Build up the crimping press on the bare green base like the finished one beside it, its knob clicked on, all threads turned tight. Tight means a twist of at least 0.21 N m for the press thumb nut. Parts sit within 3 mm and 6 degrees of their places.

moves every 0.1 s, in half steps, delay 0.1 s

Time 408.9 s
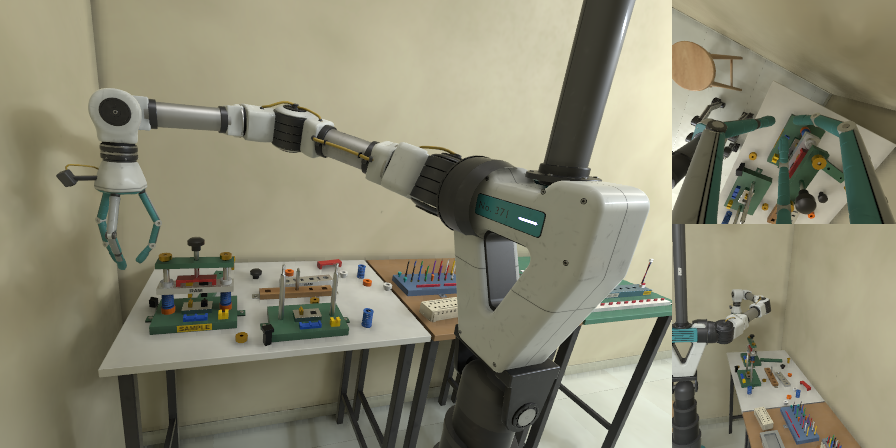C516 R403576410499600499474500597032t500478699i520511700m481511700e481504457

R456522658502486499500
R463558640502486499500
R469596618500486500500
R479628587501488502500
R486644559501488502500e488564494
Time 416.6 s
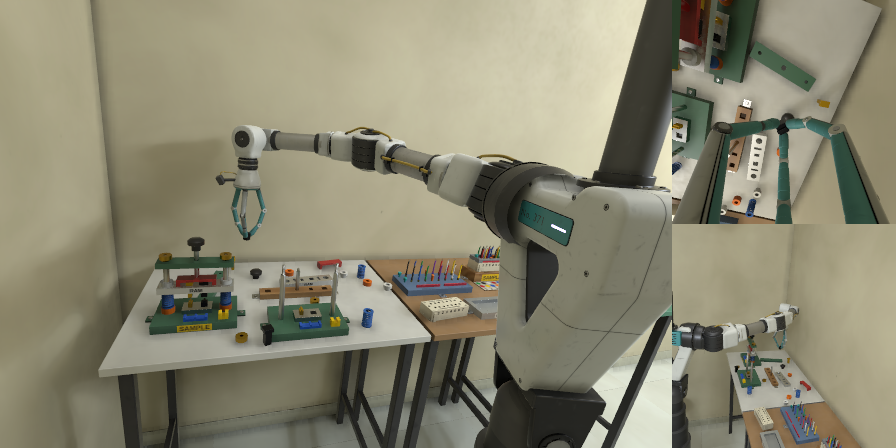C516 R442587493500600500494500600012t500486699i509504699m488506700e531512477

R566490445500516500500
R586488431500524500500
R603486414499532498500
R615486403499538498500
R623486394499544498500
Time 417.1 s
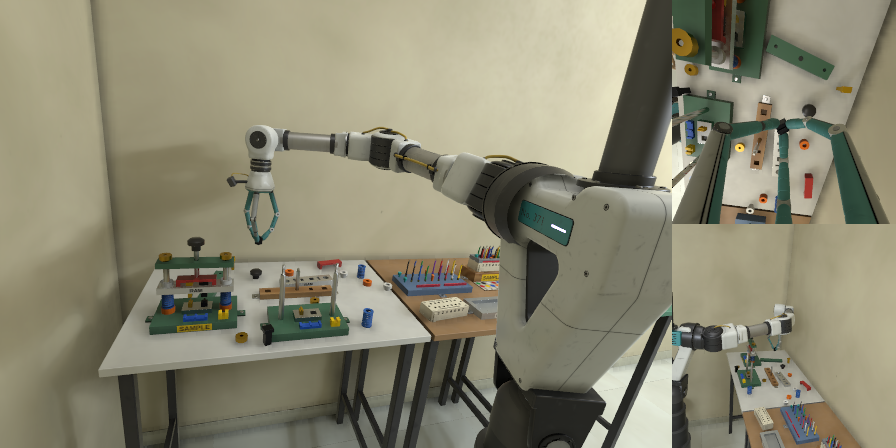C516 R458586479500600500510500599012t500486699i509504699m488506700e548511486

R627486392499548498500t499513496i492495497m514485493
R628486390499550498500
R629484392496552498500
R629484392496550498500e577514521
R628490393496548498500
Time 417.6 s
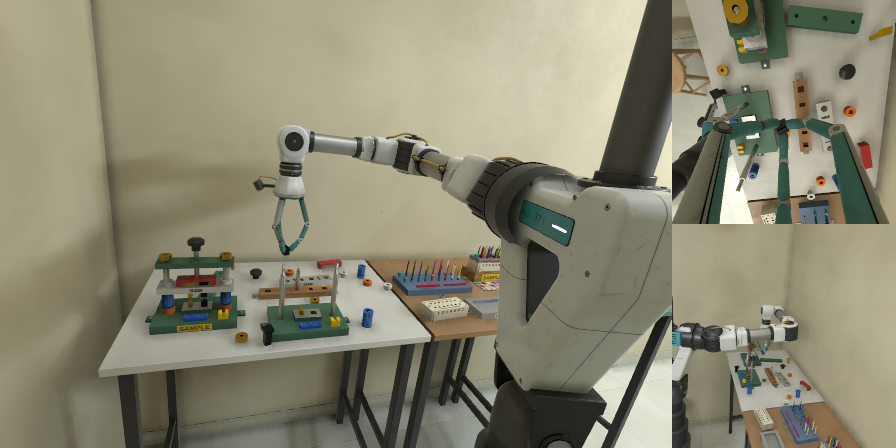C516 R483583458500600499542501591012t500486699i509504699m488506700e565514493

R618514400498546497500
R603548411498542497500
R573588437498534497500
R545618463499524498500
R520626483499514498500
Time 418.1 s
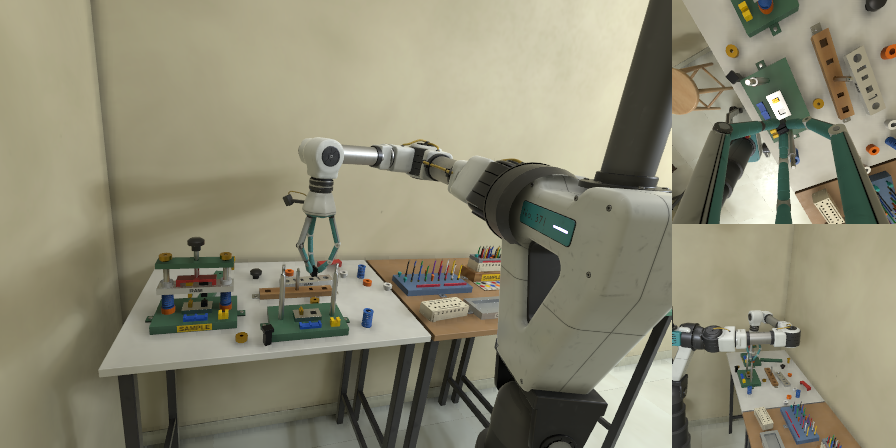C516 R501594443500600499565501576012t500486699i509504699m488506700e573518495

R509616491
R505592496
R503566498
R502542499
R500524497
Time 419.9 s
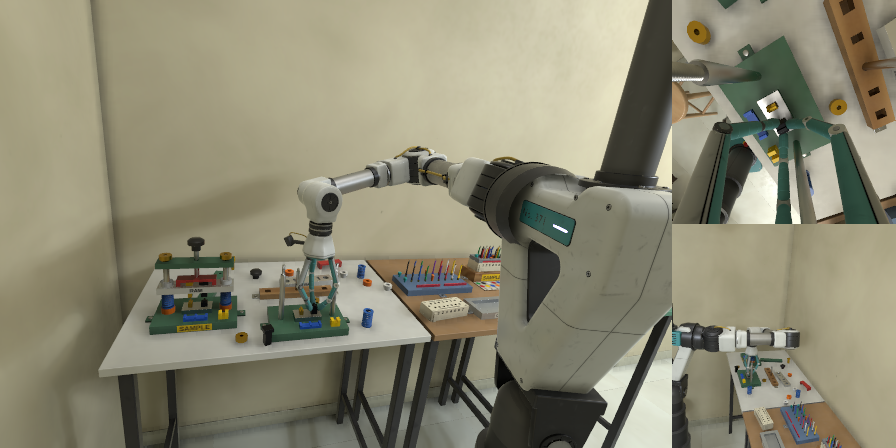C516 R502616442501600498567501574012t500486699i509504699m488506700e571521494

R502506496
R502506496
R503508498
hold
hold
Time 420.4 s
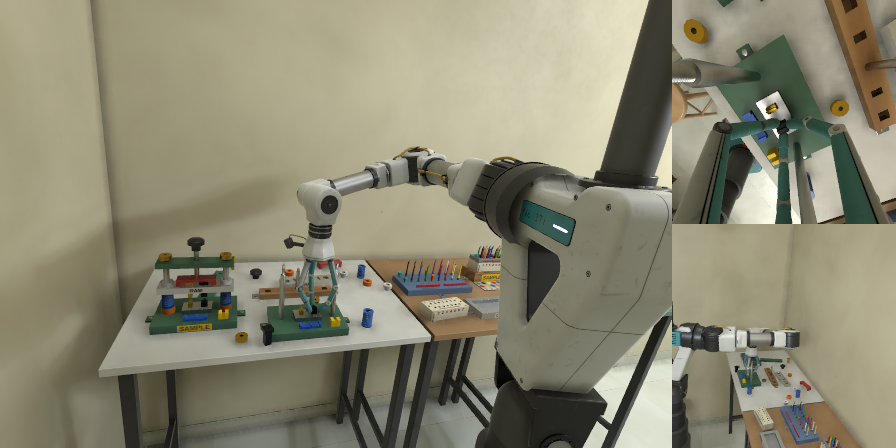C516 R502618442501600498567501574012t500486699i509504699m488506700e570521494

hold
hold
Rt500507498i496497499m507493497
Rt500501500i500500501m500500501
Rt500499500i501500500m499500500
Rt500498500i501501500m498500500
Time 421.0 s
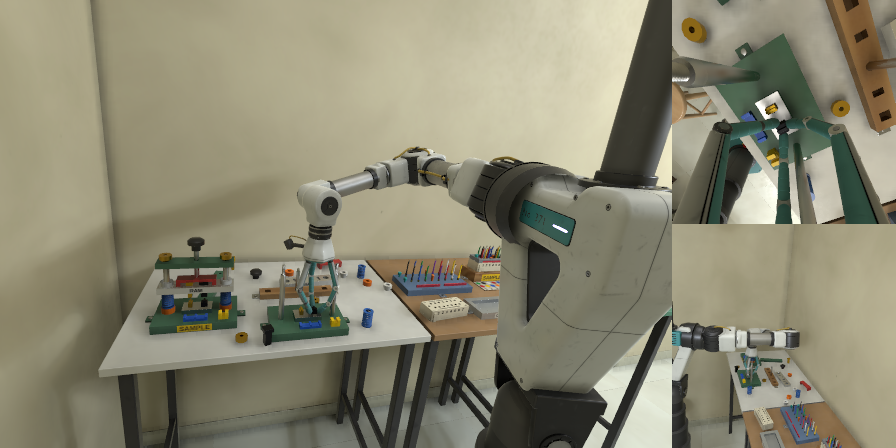C516 R502618442501600498567501574014t500485700i510505700m487507700e570521494

Rt500498499i502501499m498500499
Rt500498500m498501500
Rt500495500i507504500m496503500
hold
Rt500498500
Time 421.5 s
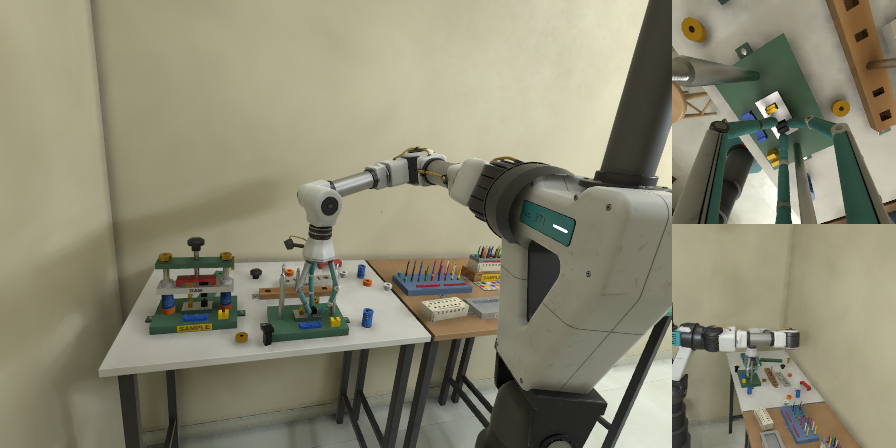C516 R502618442501600498567501574024t500480699i514508699m484509700e570521494

Rt500501500
Ri500501500
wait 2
R500474497
R500450497
R500416497
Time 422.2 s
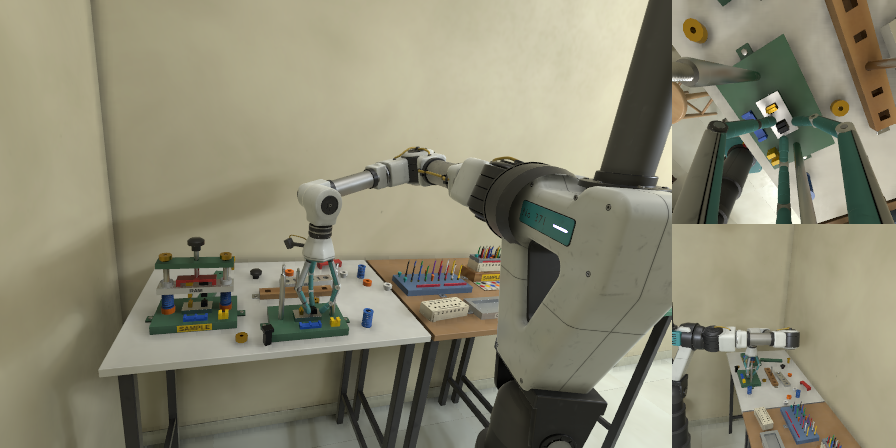C516 R502615442501600498567501574028t500480699i517510700m482510700e571521495

R503392498t500497500i503501500m498501500
R503368498t500492500i507504500m494504500
R504352499
R510344507500506500500
R518350522500512500500
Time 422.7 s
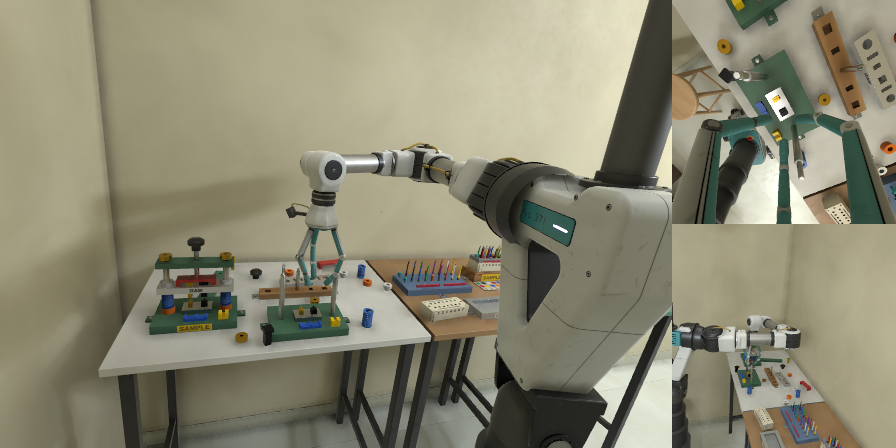C516 R502591443500600498567501574043t500472699i524514700m476514700e574518495

R540404552502518499500
R560466583502522499500
R574524607502524499500
R580554615502526499500e638568497
R581570616502526499500e637574488
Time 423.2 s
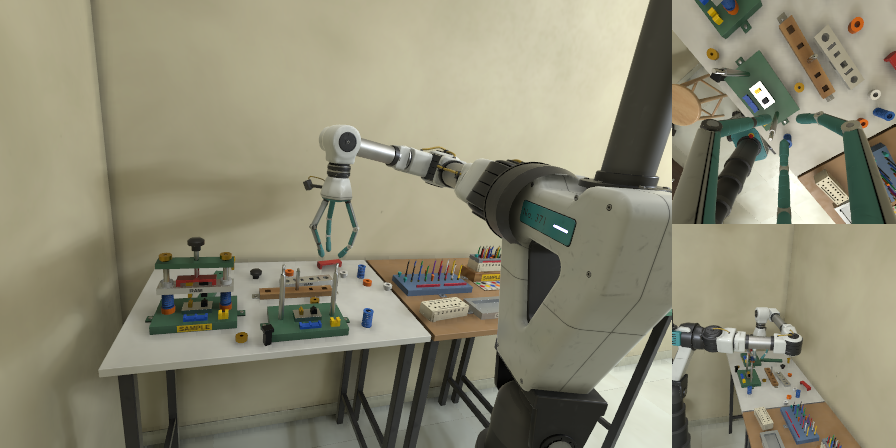C516 R513583459500600498577501563043t500472699i524514700m476514700e593524496

R581576616502528499500
R580578615503528500500
R582578614503530500500
R582578614503528500500e609546463
R580576615503528500500e596538463
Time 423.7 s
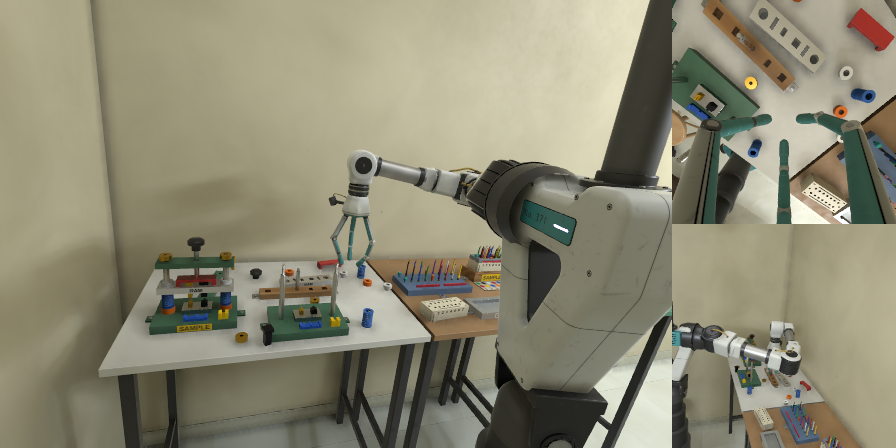C516 R528599482500600499588501547043t500472699i524514700m476514700e617536491

R580576615503526500500e582534463
R578574612502524499500e570526467
R570570597502518499500e553524471
R558564581502514499500e536520479
R540556555503510500500
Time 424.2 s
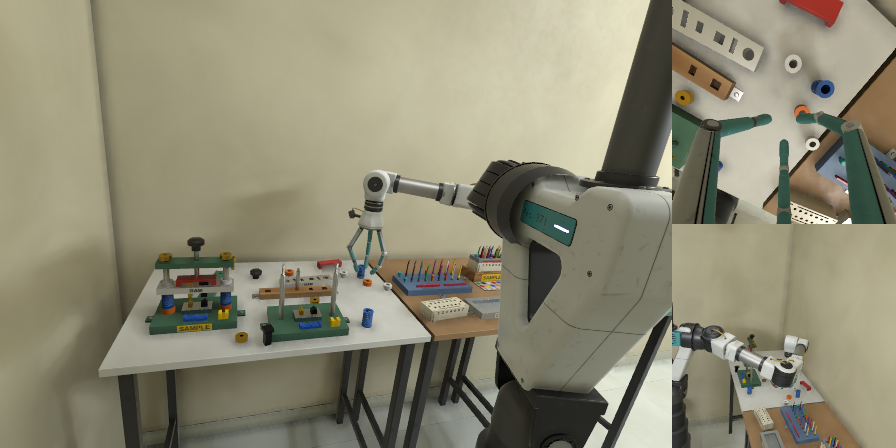C516 R543614503500600499594500533043t500472699i524514700m476514700e630542484

R522546531
R511532512
R504520502
hold
hold
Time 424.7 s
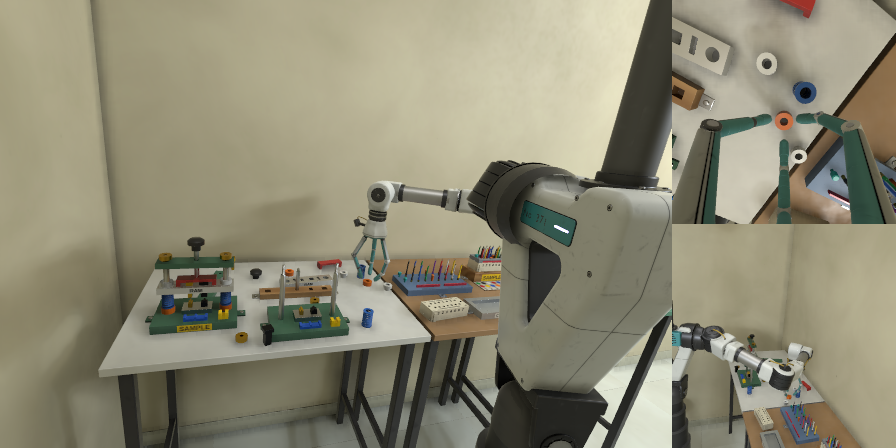C516 R546621508500600500595501531043t500472699i524514700m476514700e632543483

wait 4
R499498498
hold
hold
R499512498
R497524500
R498528501
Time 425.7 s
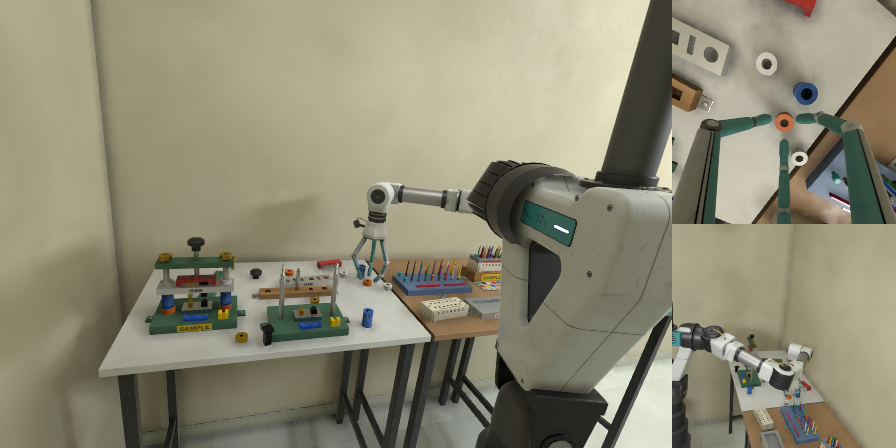C516 R545623508500600500595500531043t500472699i524514700m476514700e632543484

R498522501
hold
hold
R500500497
Rt500503500i497498500m504498499
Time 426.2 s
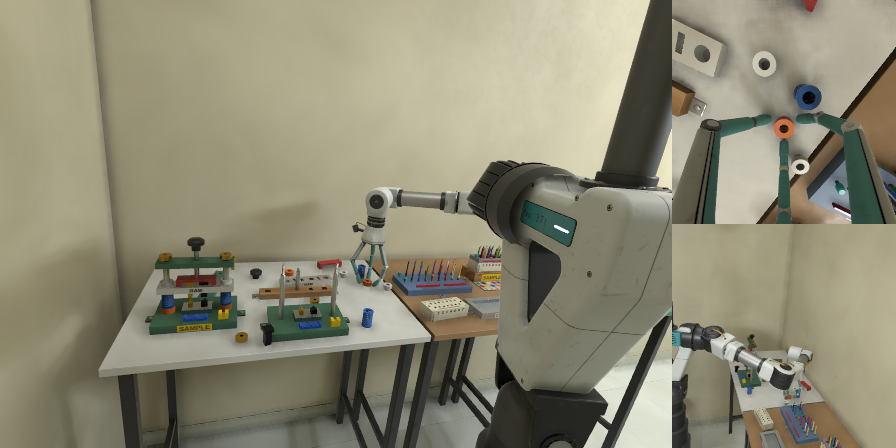C516 R545626508499600500595501531043t500472699i524514700m476514700e631543484

Rt500505500i495497500m505497499
Rm505497500
Rt500505500i495497500m504497500
Rt500505500i495497500m504497500
Rt500505500i495497500m505497500
Rt500501500i498499500m502499500
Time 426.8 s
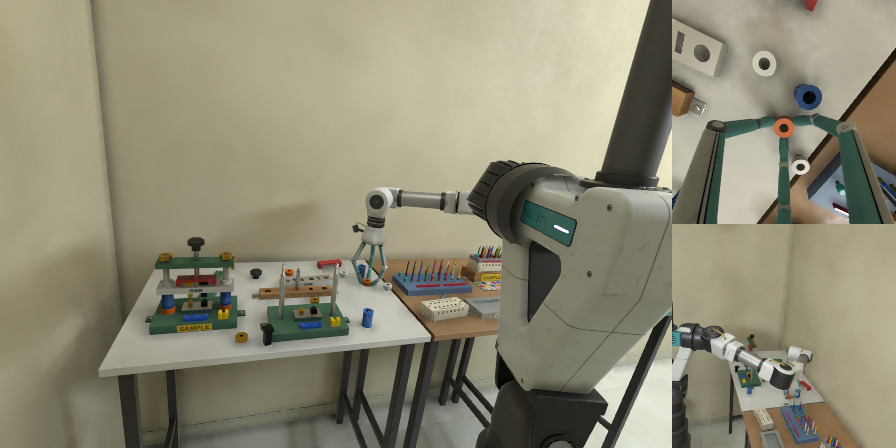C516 R545626508499600500595501531028t500479700i518510700m482510700e631543484

Rt500505498i492495497m508496497
Rt500511496i485491494m514492494
Rt500514495i481489492m518490493
Ri482490493
hold
R500498497i483489493
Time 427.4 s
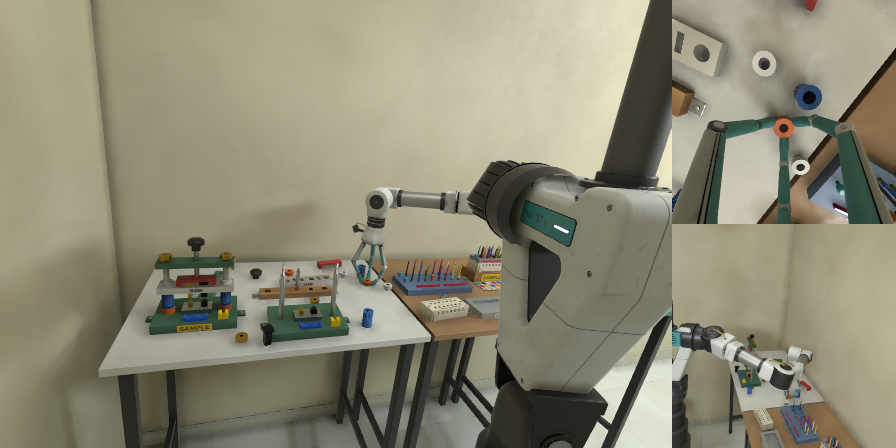C516 R545626508499600500595501531025t500481699i516510699m484510699e631543484

hold
hold
hold
R499476491500498500500e496504501
R494452482500496500500e498498501
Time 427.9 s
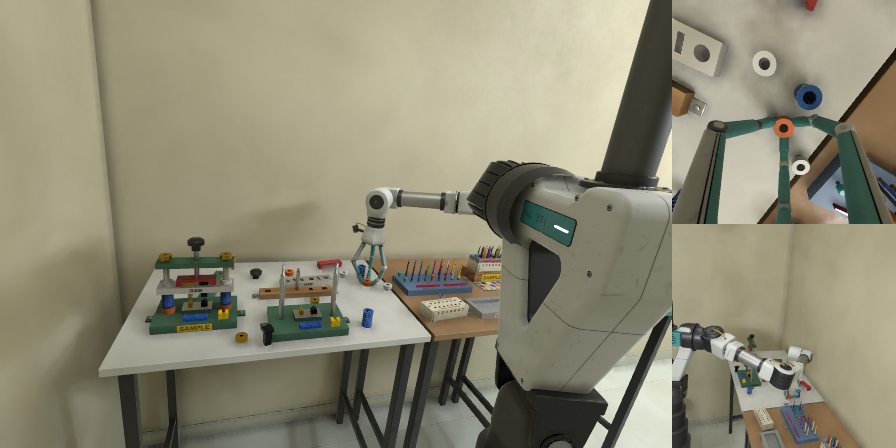C516 R545626508500600500595500531025t500481699i516510699m484510699e631543484

R480428455500488500500e489496505
R466414429500480500500e479488512
R453406401500468500500e467482519
R446400384502460499500e452480525
R440398373500454500500e438474530
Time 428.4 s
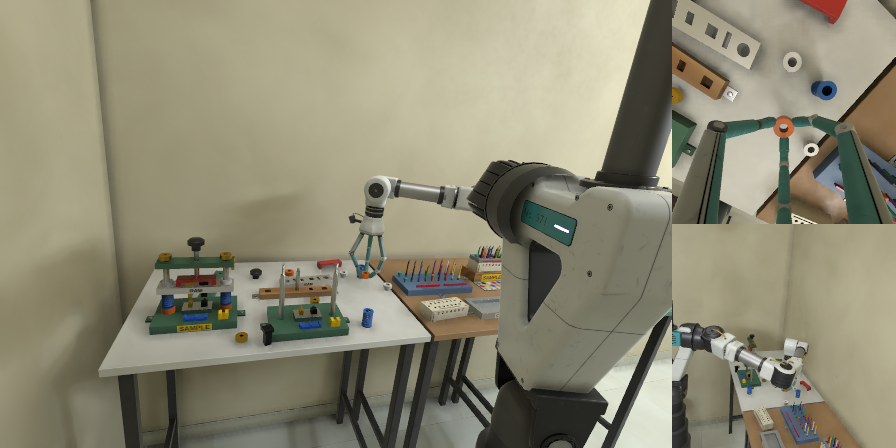C516 R539612497499600500591501542025t500481699i516510699m484510699e627540486

R441396370500450500500i484488493m516489493e425474532
R440396368499448498500e412464536
R441394370499446498500e400460535
R440394368499448498500
R440396368498450501500
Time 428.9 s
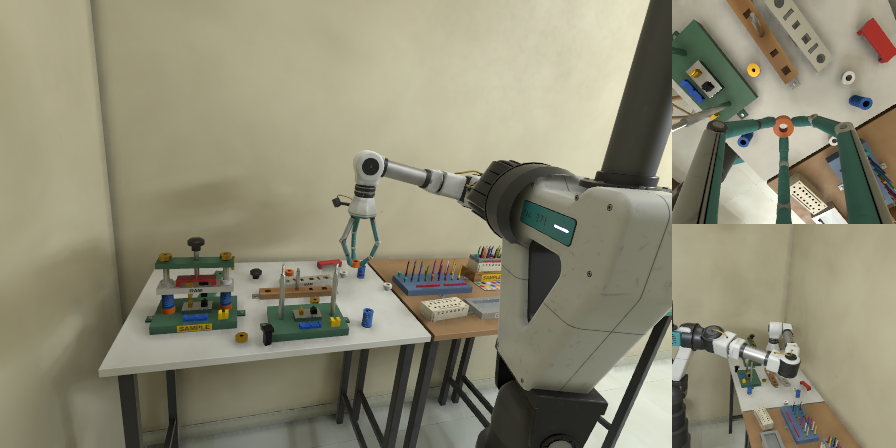C516 R527591471500600500571500571025t500480699i516509699m484509699e609533493

R441400367498454501500
R445414372498460501500
R459470402499470498500
R474528437499482498500
R491562470
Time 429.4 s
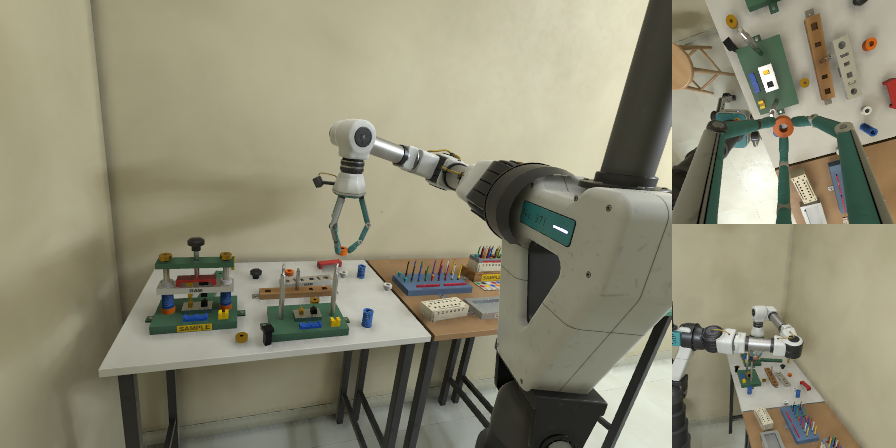C516 R516577448500600500548500588025t500480699i516509699m484509699e587522496

R499564488498496501500
R501546494
R500528497
hold
R503504498
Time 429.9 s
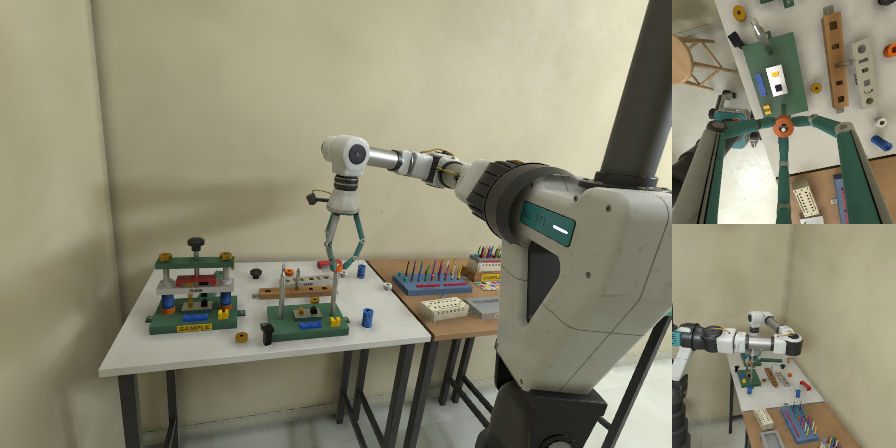C516 R514587446500600500546500589025t500480699i516509699m484509699e587523496

hold
Rm515489494
hold
hold
hold
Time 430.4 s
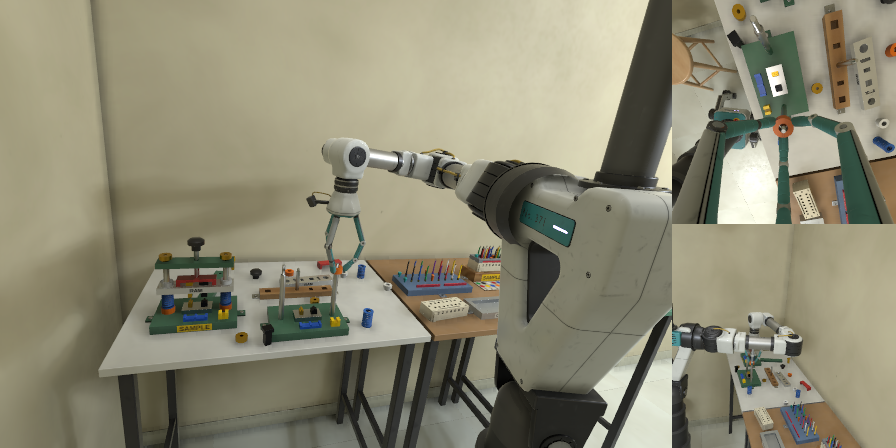C516 R515588446500600499546501589025t500480699i516509699m484509699e587523496

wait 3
R503498498
hold
R503500498
R502502499
R502502499
R502502499
R502504496i485488493
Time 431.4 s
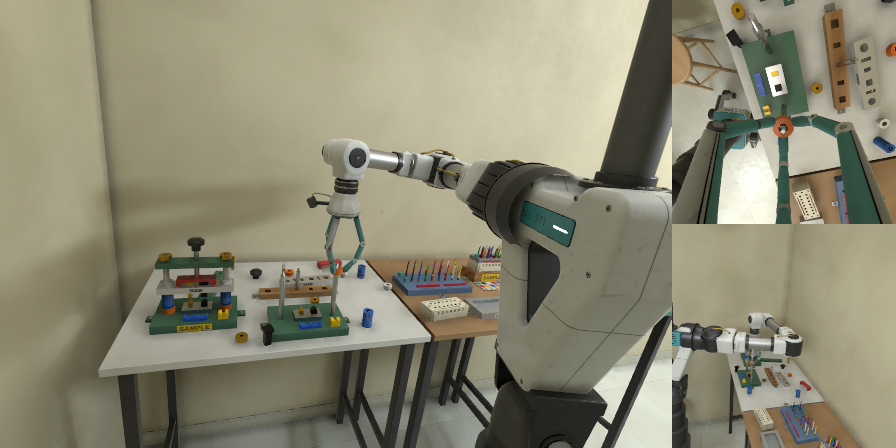C516 R515589446500600499546501589025t500480699i516509699m484509699e588523496

R502504496
R502504496
R500504497
R502504499
hold
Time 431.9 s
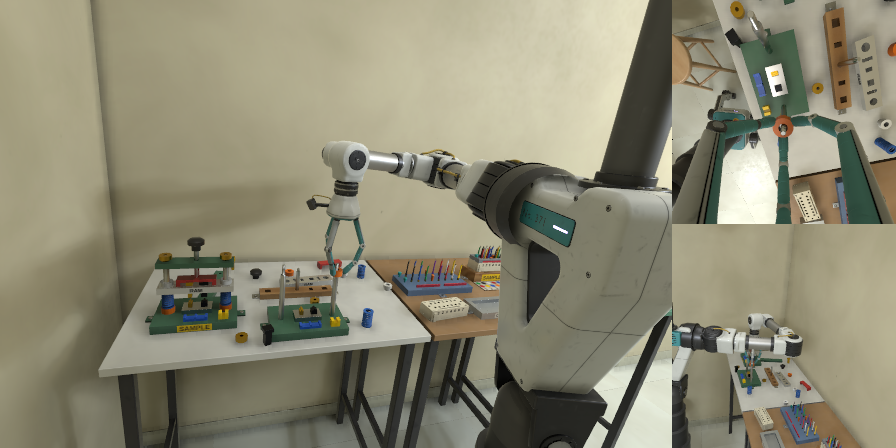C516 R515590446500600499546501589025t500480699i516509699m484508699e588523496

hold
hold
hold
R502518496
R502540496
R502570496
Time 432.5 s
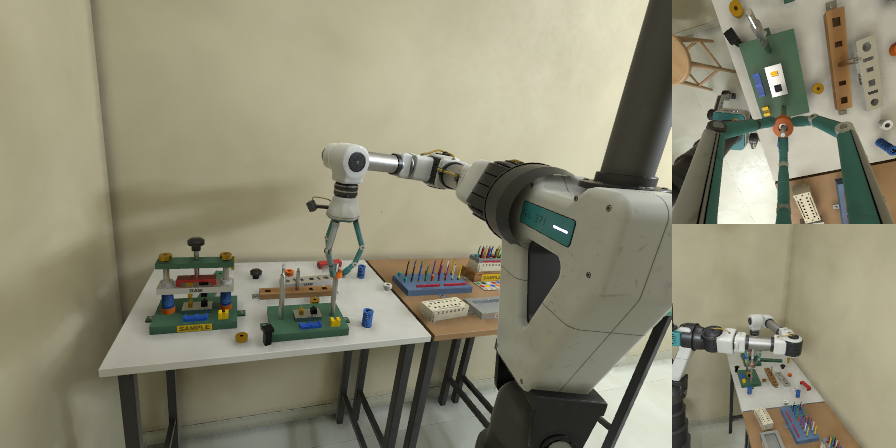C516 R515593446500600499546501589025t500480699i516508699m484508699e588523496

R502588499
R503602498
R503602498
R503592498
R502576499
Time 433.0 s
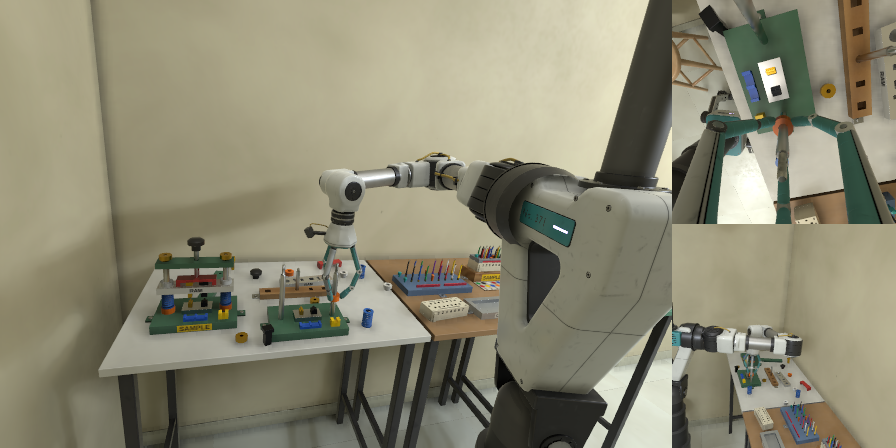C516 R515612446500600500546500589025t500480699i516508699m484508699e586525496

R502552499
R502534496t500510497i489491496m511492496
R502516496t500503499i496497499m504497499
Rt500499500i501500500m499500500
Rt500499500i501501500m499501500
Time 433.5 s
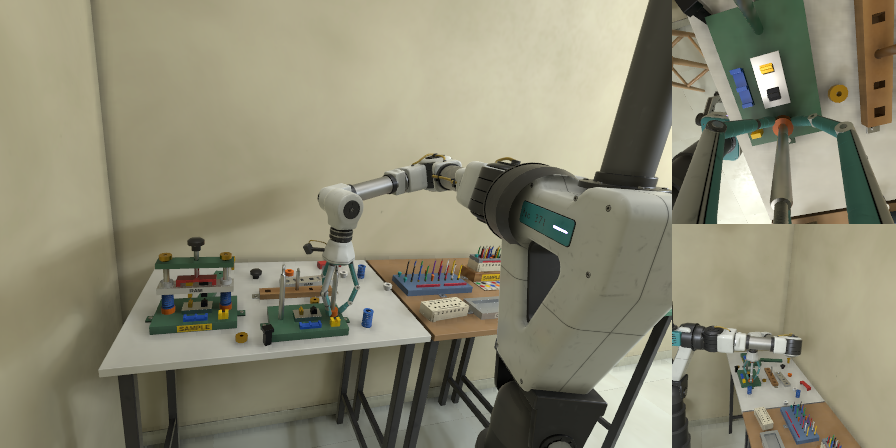C516 R515620446500600499546501589027t500478699i517509699m483509699e585525496

Rt500499500i501501500m499501500
Rt500498500i502501500m498501500
Rt500496500i503501500m497502500
Rt500497500i503502500m496502500
Rt500499500i503502500m497502500
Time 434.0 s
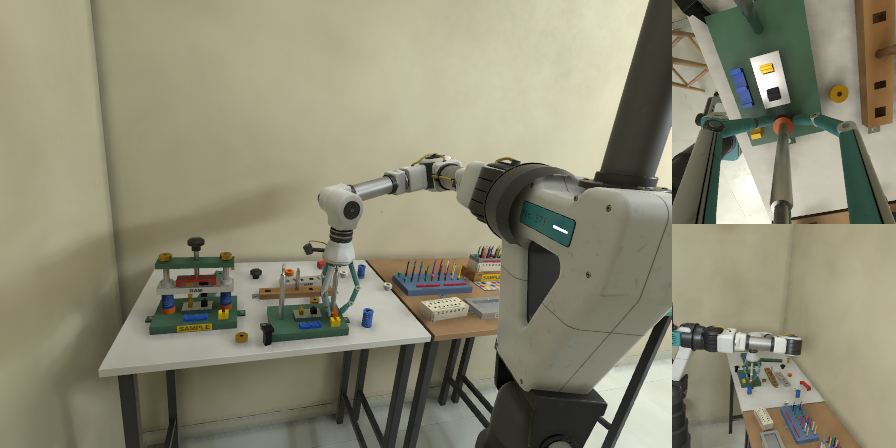C516 R515620446500600499546501589036t500474699i521511699m479511699e585525496

Ri502502500
Rm499501500
Rt500499501
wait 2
R502472499
R502446499
R502410499
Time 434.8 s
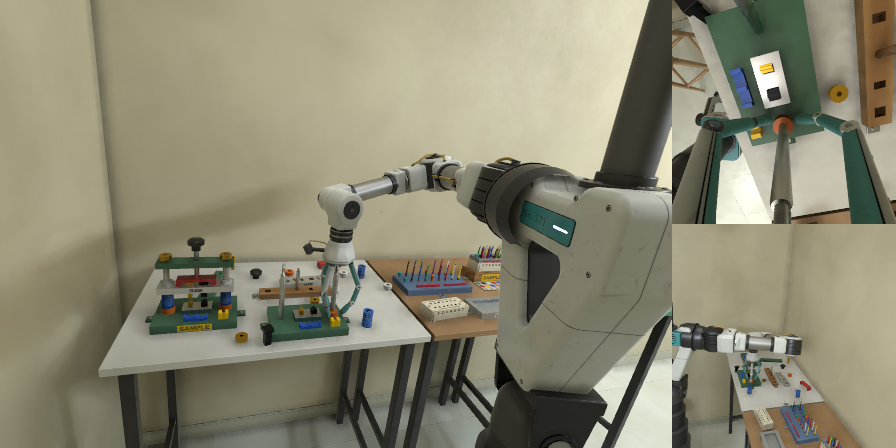C516 R515618446500600499546501589040t500473700i522513700m477513699e586525496

R502384496
R502358496
R500348503t500499500i502501500m499501500
R481378536502506499500
R457422573502512499500m499501500
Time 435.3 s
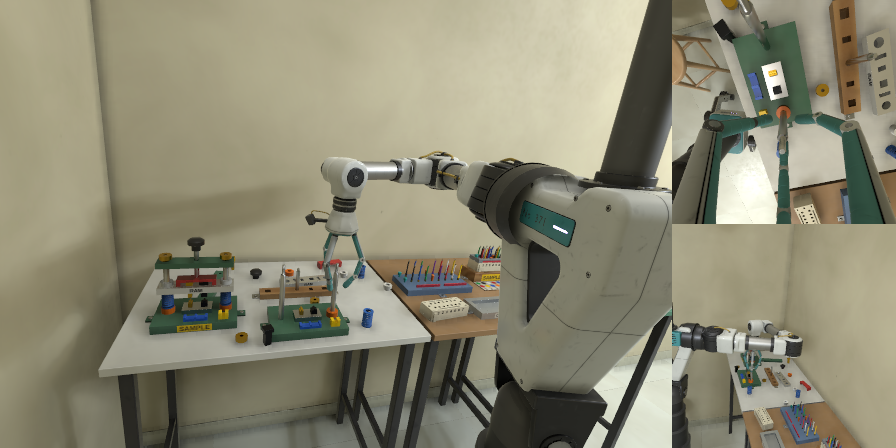C516 R514594446499600499546501589041t500473700i523513700m477513699e588523496

R435474608502520499500
R425510628500526500500
R420530639500530500500
R420540642500532500500
R418542643503534500500
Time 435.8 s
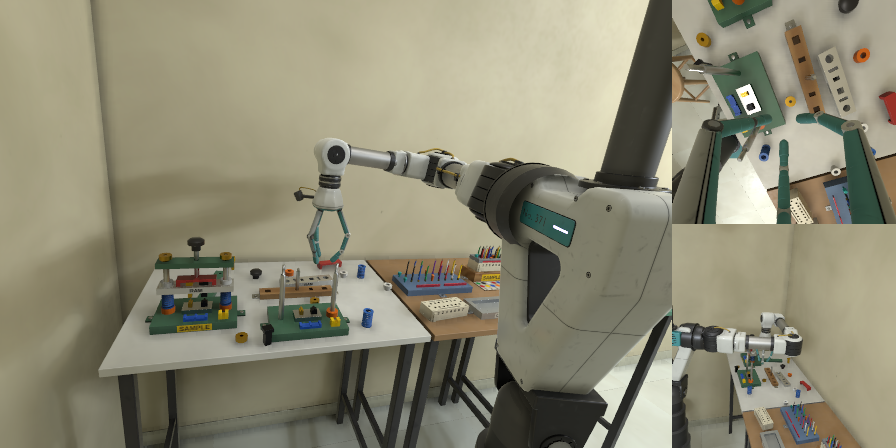C516 R501591469500600499559501581043t500472700i524514700m476514699e585522496

R418544643503536500500
R420542642504536502500
R420544642504534502500
R422550638504530502500e415492488
R426560627504528502500e406496482
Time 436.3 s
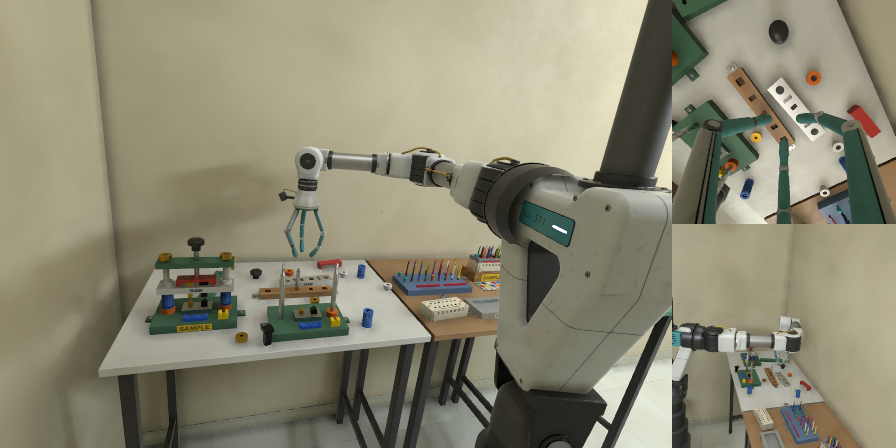C516 R485600498501600499576500564043t500472700i524514700m476514699e572522495

R445576594504522502500e420504481
R466588559504516502500e439516484
R485584528
R497568510
R501544502
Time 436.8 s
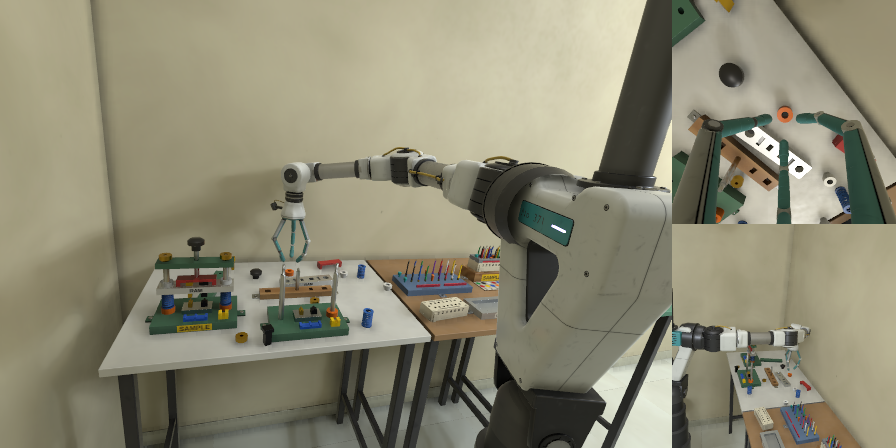C516 R476616513501600499584499554043t500472700i524514700m476514699e561524492

R502526499
hold
hold
hold
hold
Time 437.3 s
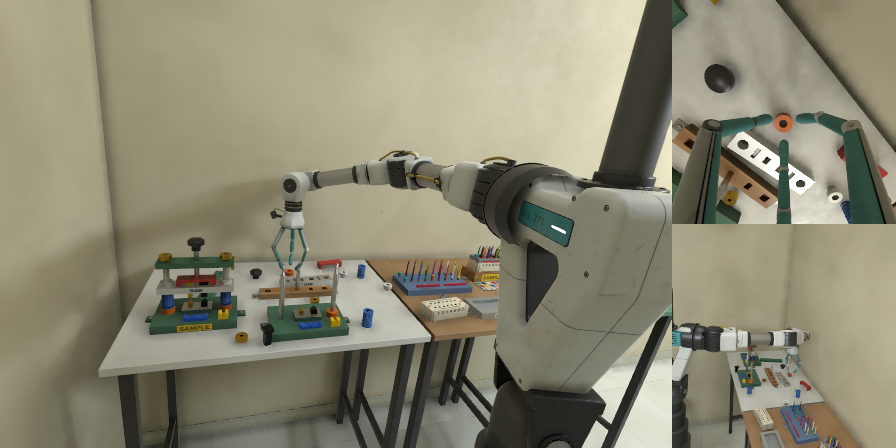C516 R475621514500600500584500554043t500472700i524514700m476514699e560525492

R502510496
R502524496
R502528496
R500522497
hold
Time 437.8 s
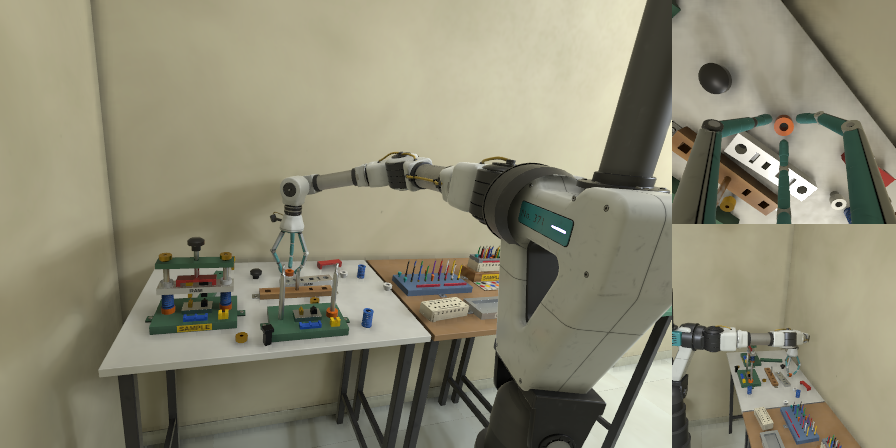C516 R475625513500600500584500554043t500472700i524514700m476514699e559526492

hold
hold
Rt500504500i497499500m502499500
Rt500506500i495498500m504498500
R503498498t500506500
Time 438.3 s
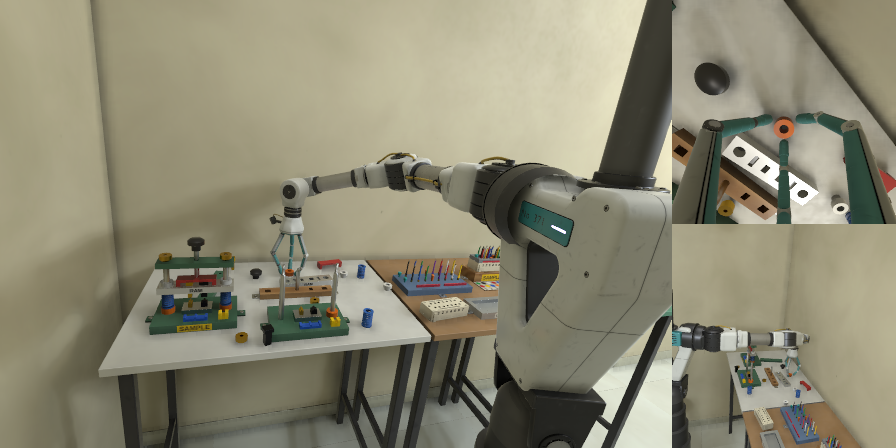C516 R475626513500600500584500554035t500477700i521512700m479512699e559526491

Rt500506500i496497500m504498500
Rt500506500i496497500m504498500
Rt500506500i496497500m504498500
Rt500501500i495497500m500499500
Rt500505498i495497498m505496498
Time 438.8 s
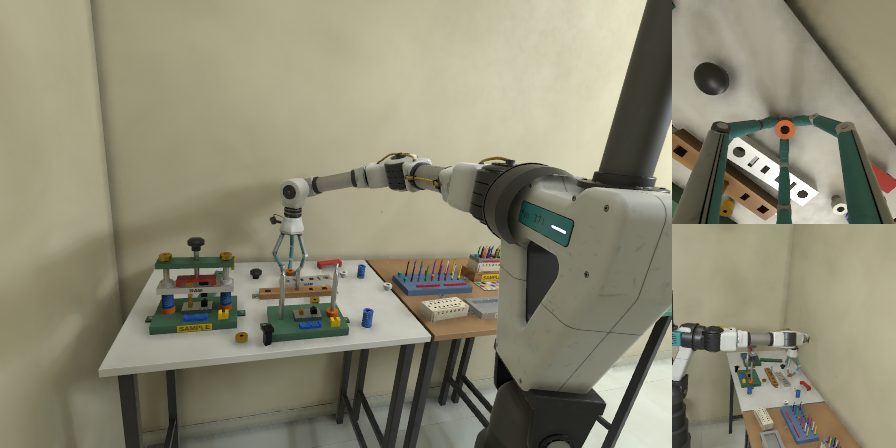C516 R475626513500600500584500554027t500482700i518510700m481512700e559526491

Rt500510496i489494496m512492496
Rt500512496i488493495m514492495
Rt500510497
hold
hold
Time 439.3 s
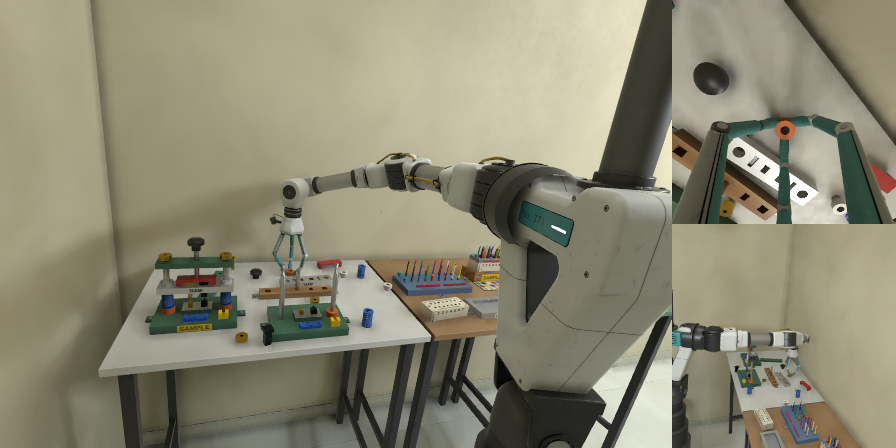C516 R475626514500600500584500554025t500484699i516509699m482511699e559526491

Ri489494496
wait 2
R501476492
R503456483
R504438455500502500500
R508430425500506500500
R508424395500508500500t500511497i486493495m515490495
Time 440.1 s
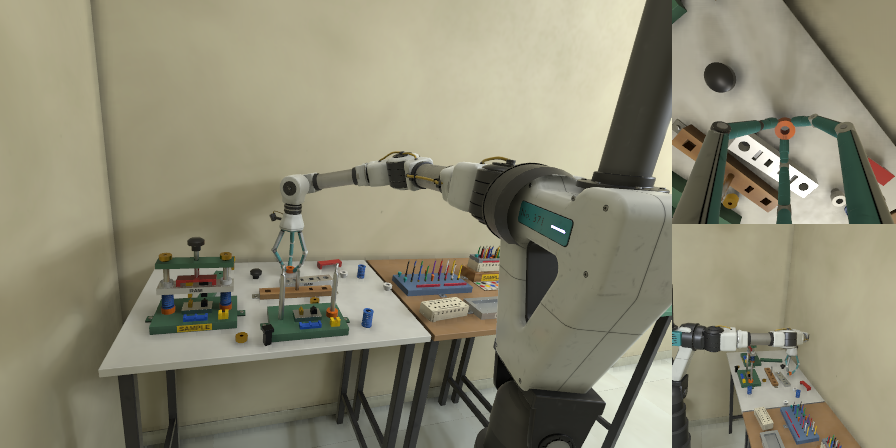C516 R475620510500600500584500554025t500484699i516509699m482511699e562524492

R512420376500512500500t500512496i484493494m517489494
R512416366500512500500t500513496i483492494m519488493
R513416360500514500500
R512416359499516498500m518489493e497480500
R512416359499516498500e486478498
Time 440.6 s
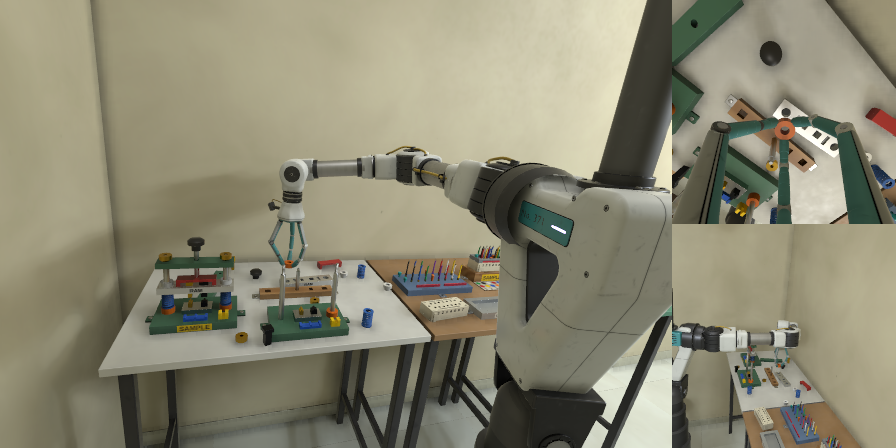C516 R477605486499600501588500547025t500484699i516510699m482511699e566521493

R512416359499516498500e480476492
R513416357499516498500e473476490
R514416359499516498500e467474489
R514416359499514498500e457474484
R513420360499512498500e453472482
